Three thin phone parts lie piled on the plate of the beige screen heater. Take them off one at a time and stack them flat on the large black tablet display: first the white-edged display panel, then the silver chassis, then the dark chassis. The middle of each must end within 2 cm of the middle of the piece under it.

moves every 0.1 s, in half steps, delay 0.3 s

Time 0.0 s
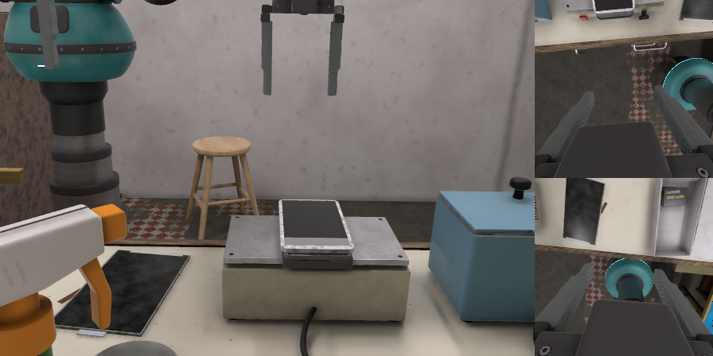C518 R426515399500600500400500500080e364471420 L512527427500600500400500500080e522464494

hold
L500500498
L505504493498498502500
L513512484495496503500e505524495
L521520471495494507500e508542487
L527530462494492509500e508552475
L526540454494492509500e507560469
L524548443495494507500
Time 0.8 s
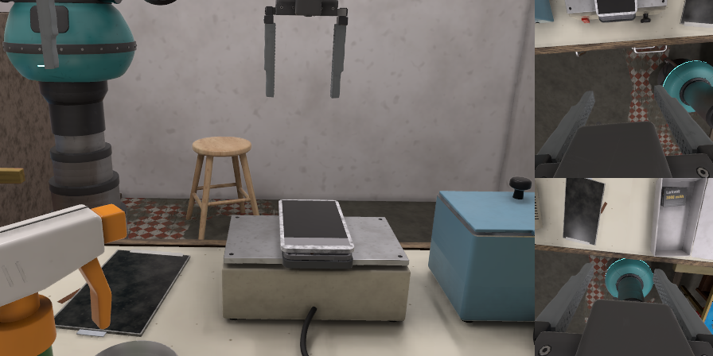C518 R426516399500600500400500500080e364471420 L514529425497600498400497498080e523469493

L519552436495496505500e497568445
L509556431497498506500e490558436
L500552427500500502500e482548424
L490544423502502498500e474544415
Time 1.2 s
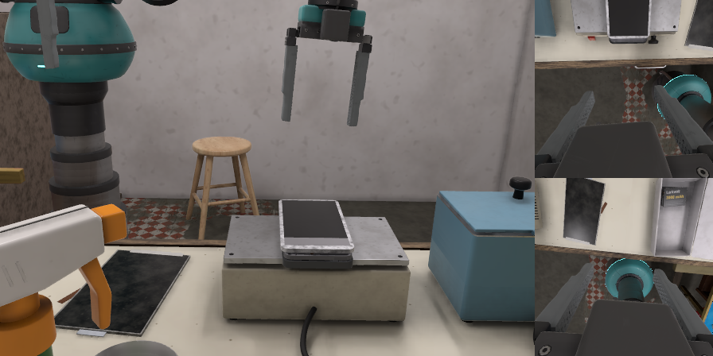C518 R426515399500600500400500500080e363470420 L520539414491599494401490492080e523484483

L484536424505506495500e467528418
L481526428503508492500e464516421
L482512436504508490500e463508429
L484504447504506488500e465502442
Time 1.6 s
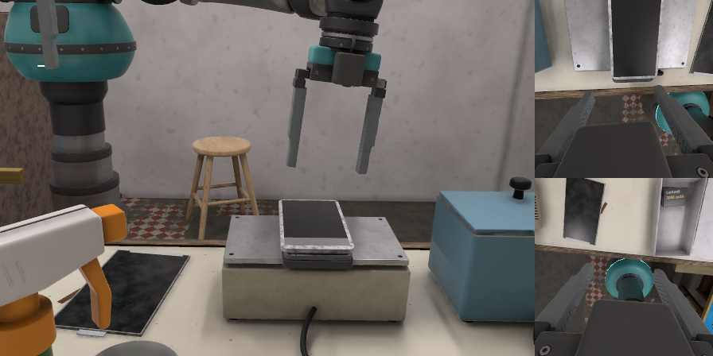C518 R426515399500600500400500500080e364471420 L519550398489599496401489493080e518493465

L489498458502506488500e471496453
L491496470501504492500e479494468
L495496483501502496500
hold
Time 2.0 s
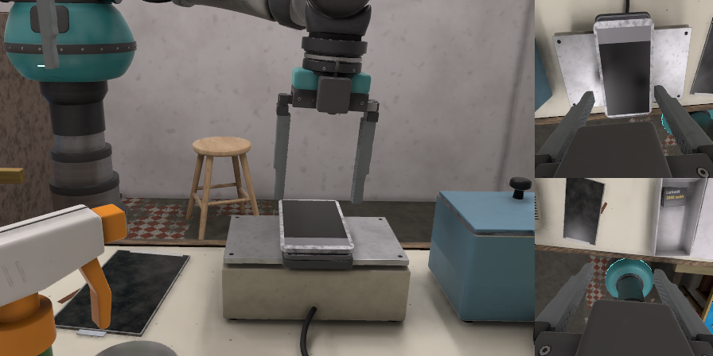C518 R426516399500600500400500500080e364471420 L515552384497600499400497499080e510494451

hold
hold
L500512502
L499524504498502498500
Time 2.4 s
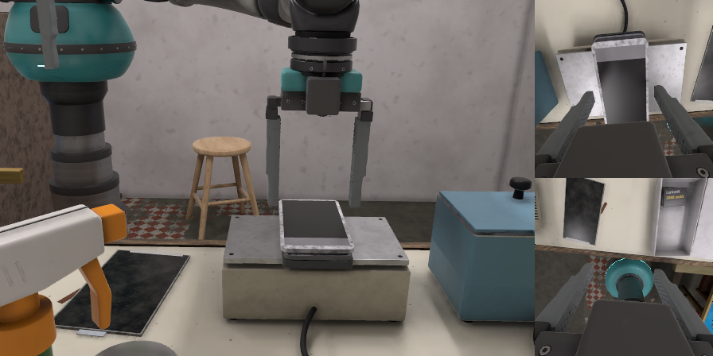C518 R426515399500600500400500500080e364471420 L514551381499600500400499501080e508493449

L501526504
L502522502
L500516500
L500510498
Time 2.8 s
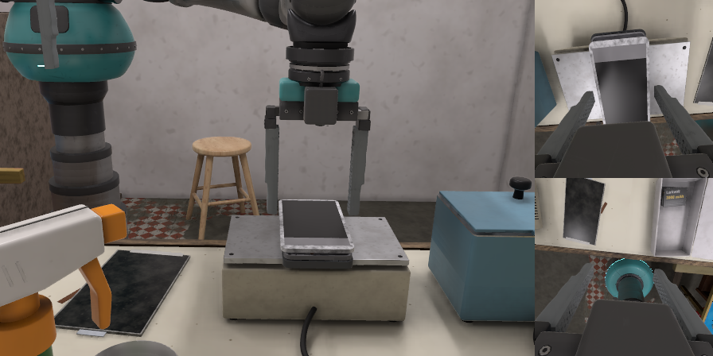C518 R426515399500600500400500500080e364471420 L514555382500600499400500502080e509495450

hold
L500502500
hold
hold
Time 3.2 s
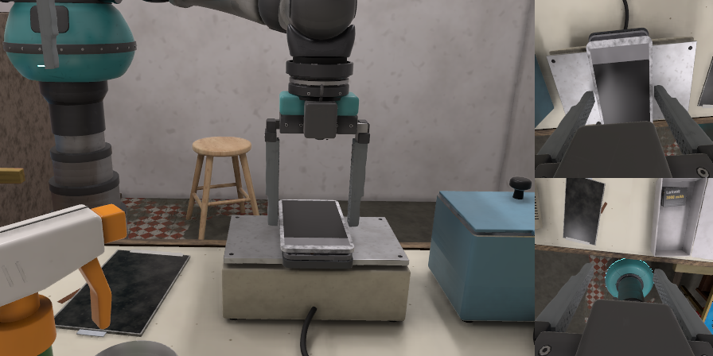C518 R426515399500600500400500500080e364471420 L514558382500600499400500502080e508496450

L500500500500500500489
hold
hold
hold
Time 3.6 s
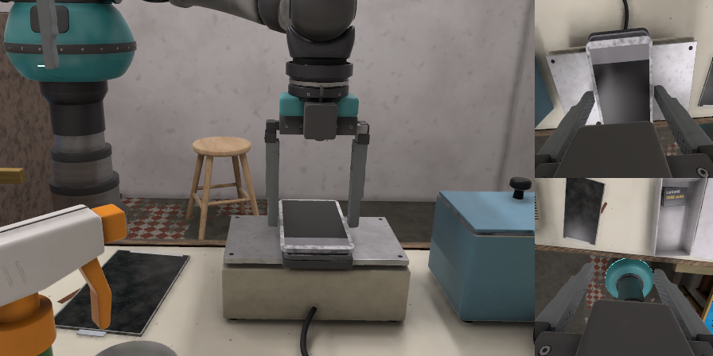C518 R426515399500600500400500500080e364471420 L514558382500600499400500502080e508496450

hold
L500500500500500500493
hold
L500500500500500500504
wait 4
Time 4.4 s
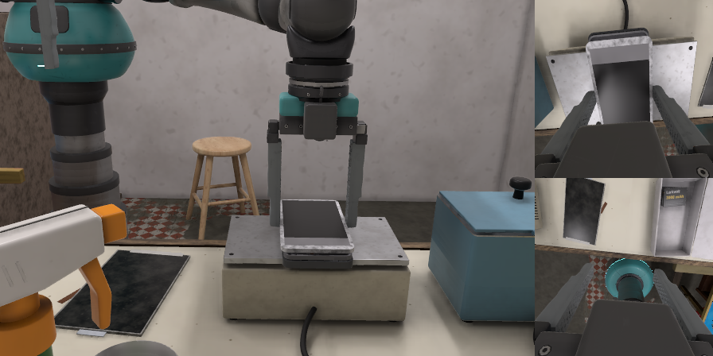C518 R426515399500600500400500500080e364471420 L514558382500600499400500502075e508496450

L500486500
L500472500
L494460501
L488456502
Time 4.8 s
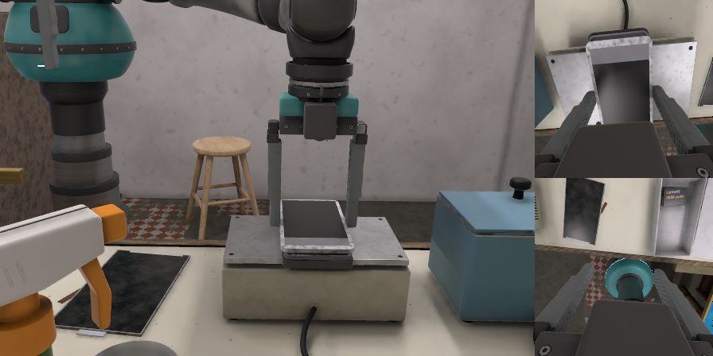C518 R426516399500600500400500500080e364471420 L514557382500600499400500502075e509495450

L491472503
L496490499
hold
L500500500
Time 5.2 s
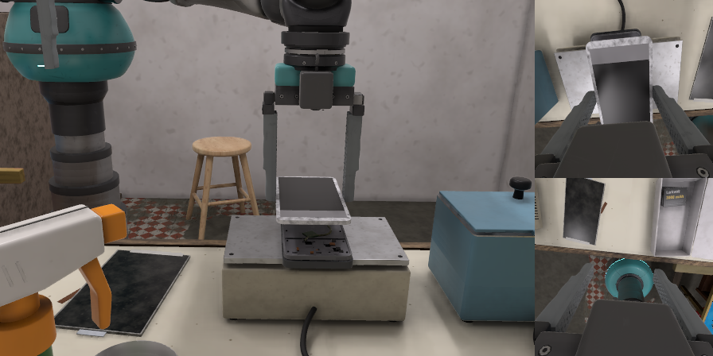C518 R426515399500600500400500500080e364471420 L512549382500600499400500502075e509493450

L498500502
L480504501
L460506499500502500500
L439508500500504500500
